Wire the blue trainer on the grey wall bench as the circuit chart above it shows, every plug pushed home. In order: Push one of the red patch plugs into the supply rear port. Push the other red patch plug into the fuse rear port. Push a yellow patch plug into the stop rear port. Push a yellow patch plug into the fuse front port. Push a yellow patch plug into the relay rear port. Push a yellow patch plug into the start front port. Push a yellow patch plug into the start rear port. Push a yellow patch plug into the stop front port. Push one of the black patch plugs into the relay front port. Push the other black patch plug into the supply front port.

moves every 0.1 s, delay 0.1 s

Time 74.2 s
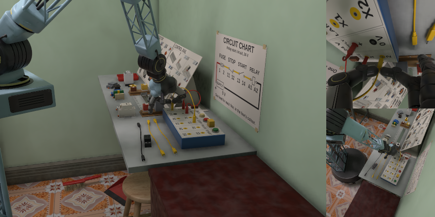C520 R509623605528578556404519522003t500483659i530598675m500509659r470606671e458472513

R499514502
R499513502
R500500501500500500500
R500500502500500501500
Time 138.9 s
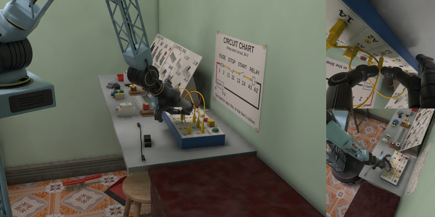C520 R517621566550569553418518554003t500484659i530595676m500510660r470594676e449466500

R500502500
R500502500
R500502500
hold
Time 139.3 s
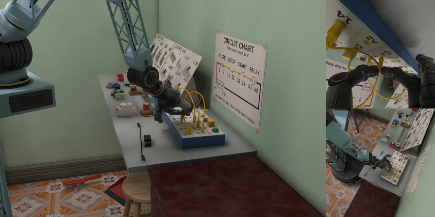C520 R517621566550569553418518554003t500484659i530595676m500510660r470594676e449467500

hold
hold
R500502500
R500503500
R500505501
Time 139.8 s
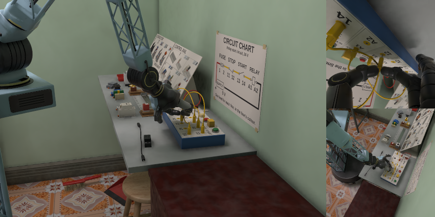C520 R517622566550569553418518554003t500484659i530595676m500510660r470594676e450467500

R500506501
R501507501
R500507500e505506497
R500509501
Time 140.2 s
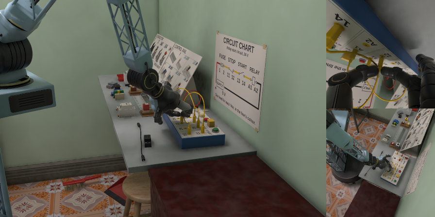C520 R517623566550569553418519554003t500484659i530595676m500510660r470594676e451468500

R500510501t500516489m500478486
R500510501
R500510501
hold
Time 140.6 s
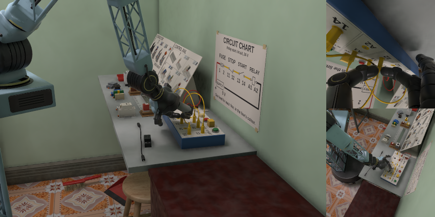C520 R517625565550569553418519554003t500483659i530595676m500509659r470594676e452469500

R501501500500500500500
R501501500500500501500
R501501501
hold
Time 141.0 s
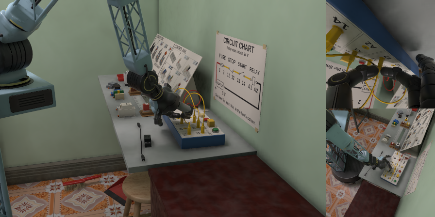C520 R517625565550569552418519554003t500483659i530595676m500509659r470594676e452469500

hold
hold
R500500500
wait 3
Rt500516490
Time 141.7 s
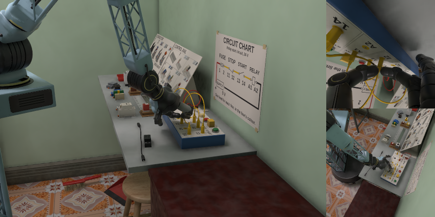C520 R517624565550569552418519554003t500483659i530595676m500509659r470594676e452469500

Rt500513492i500505497m500483490r500506498
R500501501t500504495i500517491m500497496r500515492
Rt500496498i500517491m500509500r500522487
Rt500494499i500520487m500512501r500520487
Rt500493500i500513490m500513502r500515490
